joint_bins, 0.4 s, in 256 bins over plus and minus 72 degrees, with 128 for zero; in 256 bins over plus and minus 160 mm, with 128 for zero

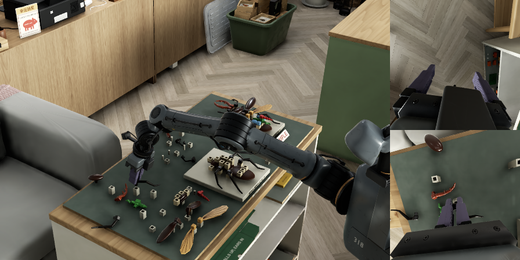R joints 125 29 115 65 49 35 50, 441 -768 920, 14 -21 -97, -91 -40 -5, 13. L joints 22 -10 -37 90 13 -115 26, 462 -37 707, 0 0 -100, 0 -100 0, 94. Torso joints 248. Base. Camera 1135 634 2110, -47 -70 -54, -84 55 2

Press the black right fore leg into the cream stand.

130 127 122 135 133 123 117 0 128 128 128 128 128 128 128 255 128 128 128 128
